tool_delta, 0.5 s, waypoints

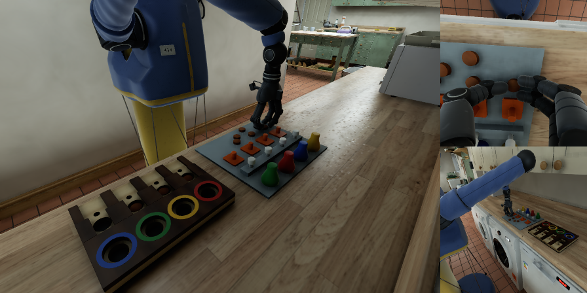R 176 382 739, -1 100 0, 72 1 69, 15, tips 0 -21 159, 15 16 161, -15 16 161. Camera 1310, 0 54 84, 100 -1 0

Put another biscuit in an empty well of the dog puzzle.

R496431459500500500485t500508496i500493496m500493497
